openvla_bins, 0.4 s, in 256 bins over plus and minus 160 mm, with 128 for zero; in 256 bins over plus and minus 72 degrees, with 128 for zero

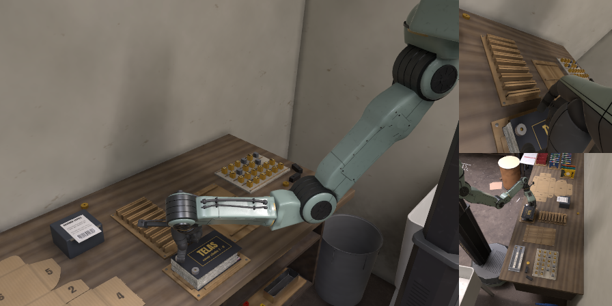R -132 276 1181, -3 88 48, 7 -47 88, 40, tips 20 17 139, 19 101 142, 8 52 89, -13 49 80. Base. Camera 899, 3 -88 -48

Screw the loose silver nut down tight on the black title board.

141 98 114 129 103 115 85 128 128 128 129 127 127 128 128 128 128 128 128 128 128 128
